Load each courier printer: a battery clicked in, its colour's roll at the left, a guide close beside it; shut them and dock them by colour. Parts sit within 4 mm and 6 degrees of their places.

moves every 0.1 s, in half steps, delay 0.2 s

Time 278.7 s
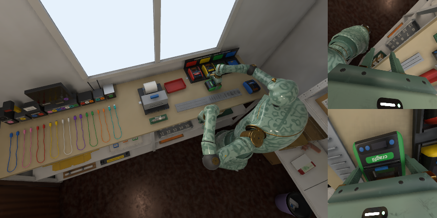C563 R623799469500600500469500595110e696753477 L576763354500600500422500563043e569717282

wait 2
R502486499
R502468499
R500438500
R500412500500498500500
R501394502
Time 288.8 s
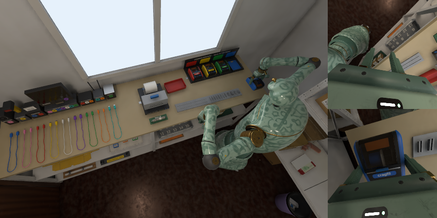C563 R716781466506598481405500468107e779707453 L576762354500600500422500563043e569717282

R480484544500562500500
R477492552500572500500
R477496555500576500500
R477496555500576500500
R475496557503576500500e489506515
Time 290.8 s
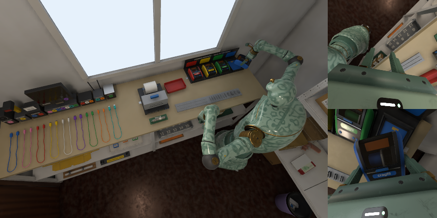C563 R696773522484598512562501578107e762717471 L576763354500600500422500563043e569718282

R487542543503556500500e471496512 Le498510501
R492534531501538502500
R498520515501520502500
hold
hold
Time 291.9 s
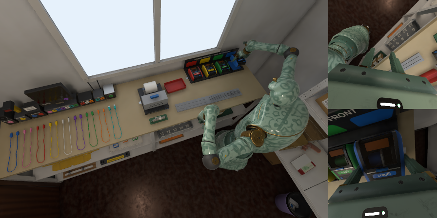C563 R693782535493598520595500531107e747706477 L576763354500600500422500563043e569717282

R495544510
R495542507
R501538502
R500528500
R500518500
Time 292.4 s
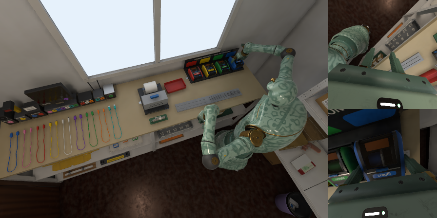C563 R692791537494598520595500531107e744710479 L576762354500600500422500563043e569718282

R500512497
R500504497
hold
R500502500500502500500
hold
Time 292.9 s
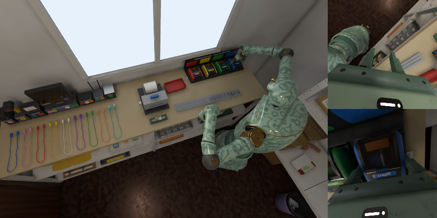C563 R692796537493598520595500531107e742711480 L576762354500600500422500563043e569718282

hold
R503504500500500500510
hold
R503502500
R500486500
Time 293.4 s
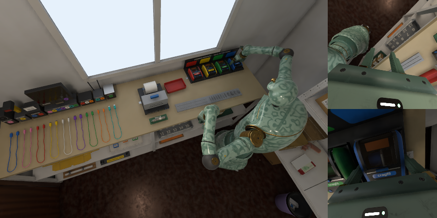C563 R692796537493598520595500531109e742711480 L576763354500600500422500563043e569718282

R502470499
R502446499
R503426497
R509414492
R520412483
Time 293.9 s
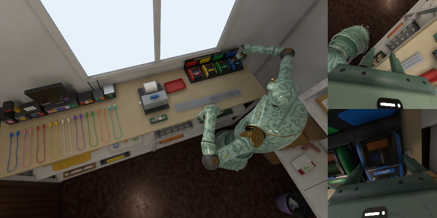C563 R692790537493598520595500531110e744710479 L576763354500600500422500563043e569718282

R545422466e568514472
R566438447500500497500e593566466
R570454441e587630469
R565464443e550662478
R555474454e522624480
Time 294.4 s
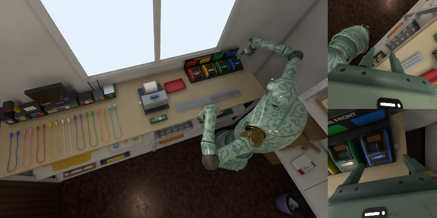C563 R698771531493598520595501531110e759713472 L576763354500600500422500563043e569718282

R543482464500500497500e515562481
R527490479e511524488
R512496492
hold
hold
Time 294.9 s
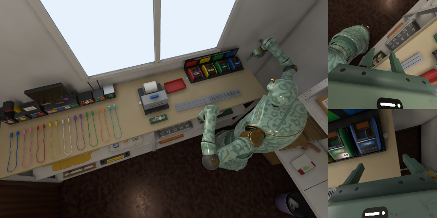C563 R712763519493598521595500531110e767740467 L576763353500600500422500563043e569719282

hold
hold
hold
hold
hold
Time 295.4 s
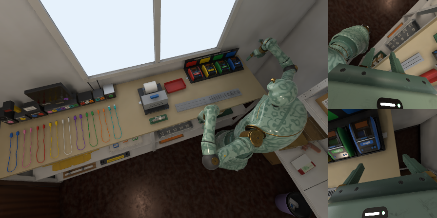C563 R713763519494598520595500531110e767740467 L576763354500600500422500563043e569718282

hold
hold
hold
hold
hold
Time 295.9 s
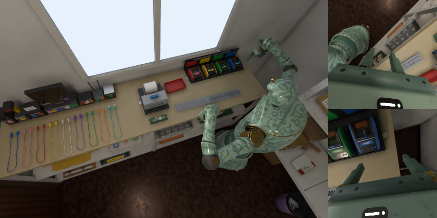C563 R713763519494598520595500531110e767740467 L576763354500600500422500563043e569718282

done
